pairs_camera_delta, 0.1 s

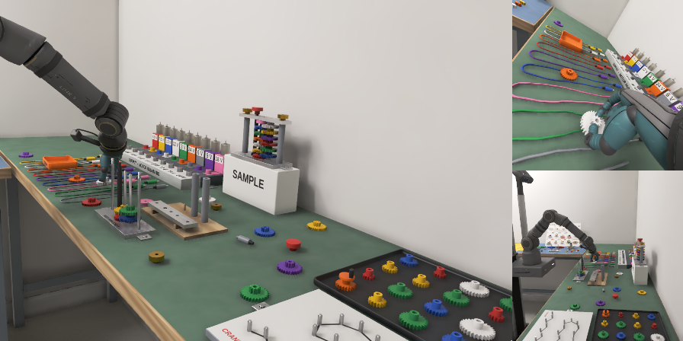R -398 30 1156, -28 94 21, 0 -22 98, 6, tips 14 25 90, 15 51 92, 6 37 55. Base. Camera 333, 7 -97 -22

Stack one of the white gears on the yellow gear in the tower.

position x=+7 y=-42 z=-18 rotation rx=-0.1 ry=+1.0 rz=+0.2 grip=-3 thumb thumb_x=+0 thumb_y=+2 thumb_z=-1 index index_x=+0 index_y=-2 index_z=-1 middle middle_x=+0 middle_y=+1 middle_z=+0
